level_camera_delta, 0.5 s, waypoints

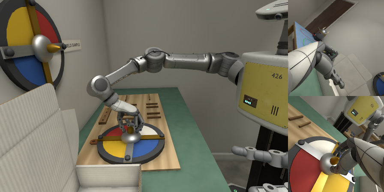R -75 376 619, 0 100 -2, 100 0 4, 41, tips 14 22 134, 26 79 135, 7 79 135, -11 43 71. L 157 203 204, -94 -2 33, 32 9 94, 104, tips 9 10 133, 25 -112 135, 6 -113 135, -11 -113 131. Base. Camera 452, -1 34 94, 100 4 0

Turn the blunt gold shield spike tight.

R500500502502374501500t500499500i500500501m500500500r500500499 L500500500500500500500 B500500500
